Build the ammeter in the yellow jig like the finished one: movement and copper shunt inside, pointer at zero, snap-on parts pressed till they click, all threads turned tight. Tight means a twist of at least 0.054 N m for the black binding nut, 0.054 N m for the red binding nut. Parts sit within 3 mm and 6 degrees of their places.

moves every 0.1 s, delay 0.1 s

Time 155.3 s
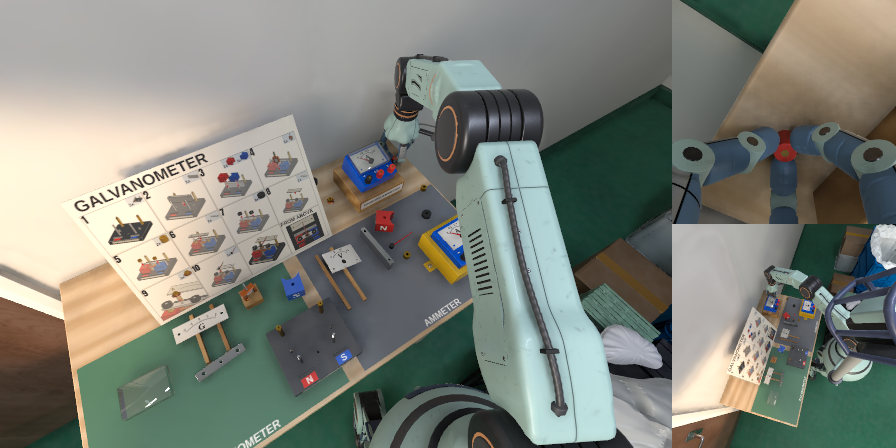C558 R544662408500600500417500444011t500488646i512507647m488507646e548569326

R500489500
hold
hold
hold
R505491491499498500500
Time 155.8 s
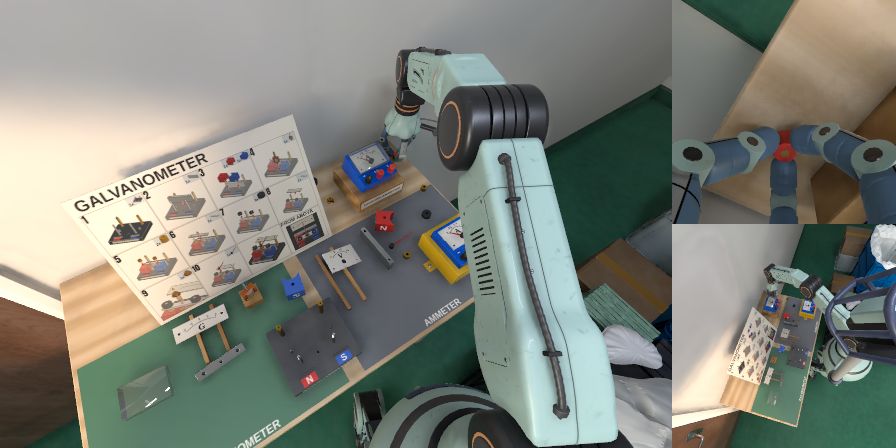C558 R544658407500600500417500444011t500488646i512507647m488507646e548567326

R511481480498496500500
R518478468498494501500
R523480458498492501500
R526481452498491501500
R527483450498491501500
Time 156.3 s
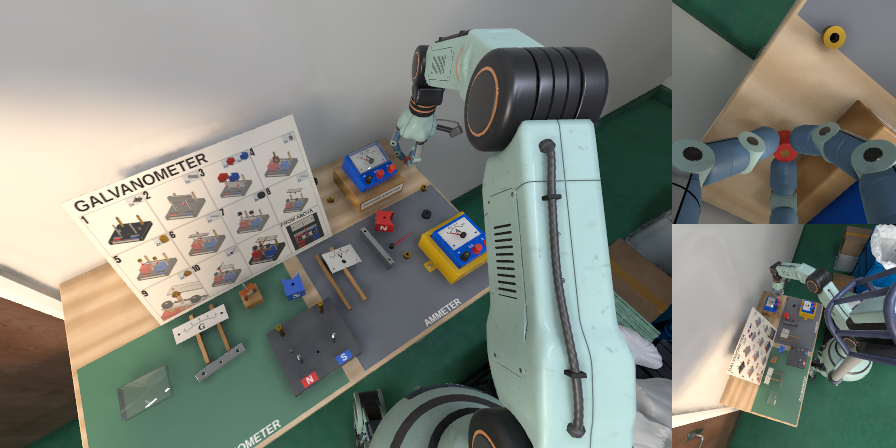C558 R552649392499600498423498436011t500488646i512507647m488507646e553545315

R527486448498492501500
R528487448499492500500
R529488447500492500500
R528489448500493500500
R528490448501494500500
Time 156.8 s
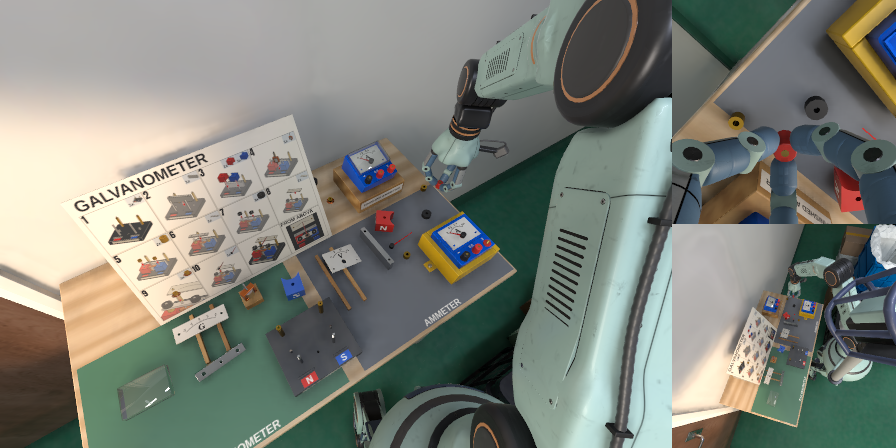C558 R565643367498600497433497426011t500488646i512507647m488507646e558528300

R528491448501495499500
R527493449501496499500
R525496452501496499500
R521501460
R516504470499499499500
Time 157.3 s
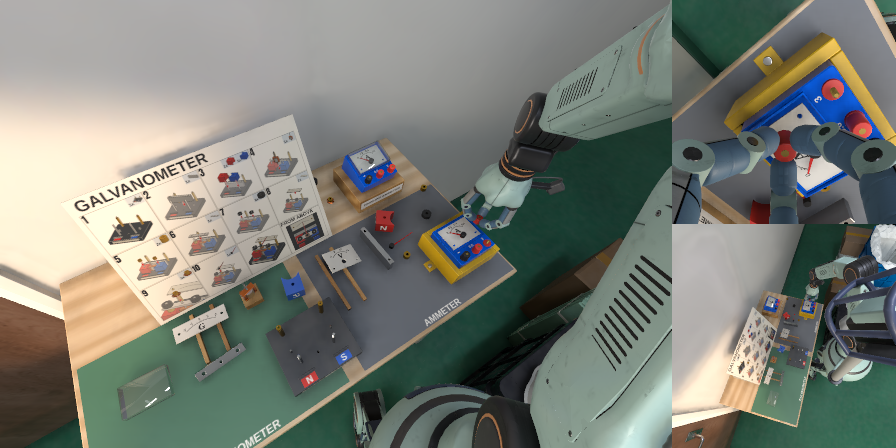C558 R581639337499600501440500420011t500488646i512507647m488507646e562514279

R509504484
R503501495
hold
Rt500508497i488495494m512495494
R500501501
